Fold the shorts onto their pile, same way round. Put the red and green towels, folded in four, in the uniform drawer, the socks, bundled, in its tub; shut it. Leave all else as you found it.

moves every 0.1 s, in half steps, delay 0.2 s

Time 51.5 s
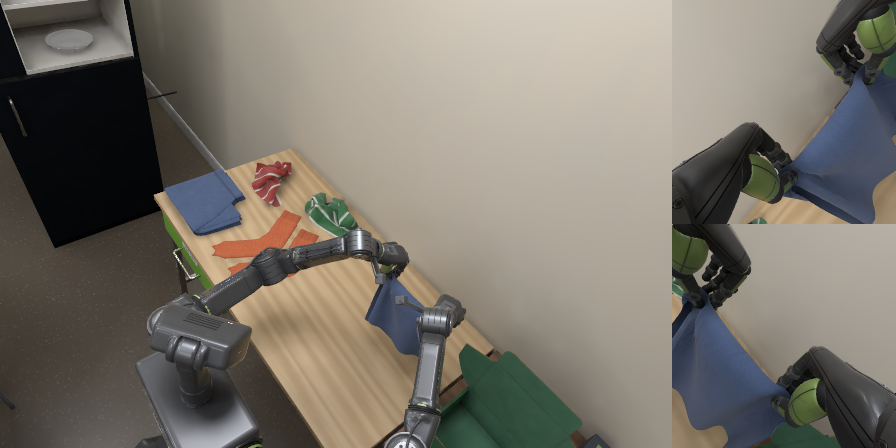C546 R607764420518598513553479582003t517532624i522550625m502550627r487547621l472549609e568742321 L579764455517598514407520469001t519467623i521450625m505453626r487453621l472451609e487766454

hold
R496498498
hold
hold
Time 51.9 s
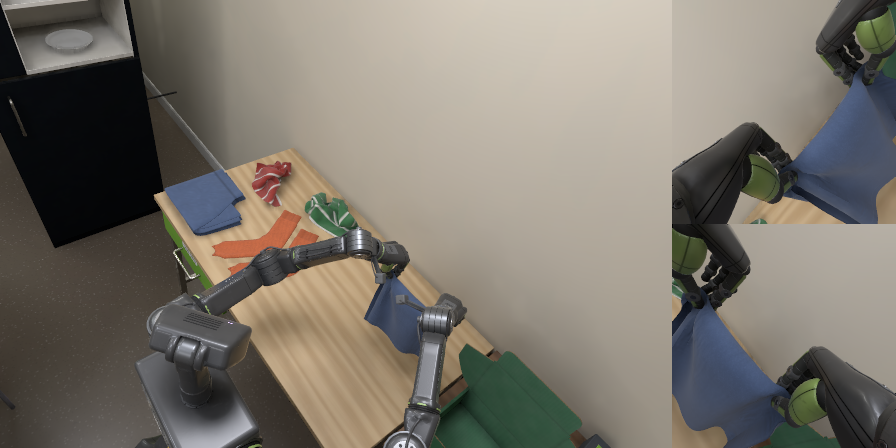C546 R607763420518597513553479582003t517532624i522550625m502550627r487547621l472549609e567742322 L580764455517597514407521469001t519467623i521450625m505453626r487453621l472451609e488766454

hold
B500503500
B499507500
L495498502 B499512500
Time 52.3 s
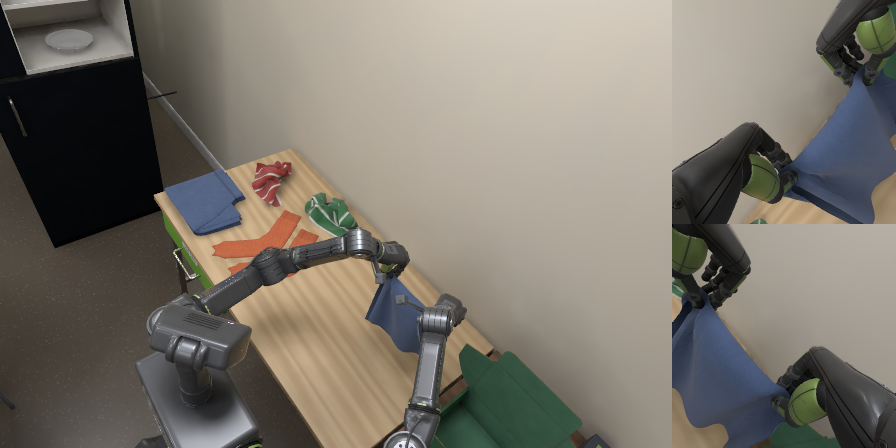C546 R607763420518597514553479582003t517532624i522550625m502550627r487547621l472549609e567742322 L580764455517597514407521469001t519467623i521450625m505453626r487453621l472451609e487766454

B499517501
B498521501
B498525500
B498530500
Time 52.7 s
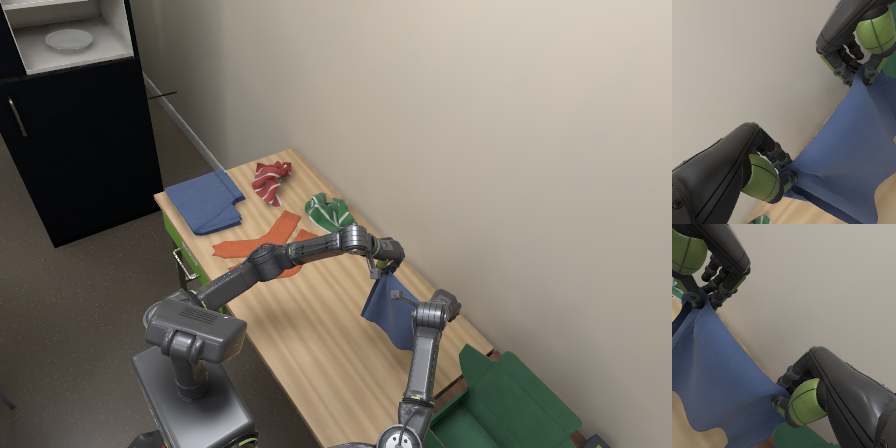C546 R603763424518597514553479582003t517532624i522550625m502550627r487547621l472549609e564742326 L576764460517597514407521469001t519467623i521450625m505453626r487453621l472451609e484766458

B497534501
B496538501
B496542501
B496546501
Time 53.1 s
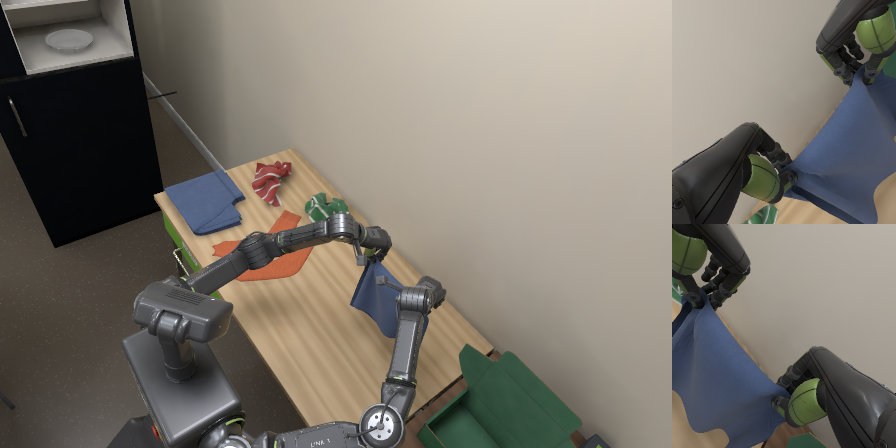C546 R594763435518597514553479582003t517532624i522550625m502550627r487547621l472549609e556742336 L567764471517597514407521469001t519467623i521450625m505453626r487453621l472451609e476766467

B496549501
B496552501
B496555501
B495558501
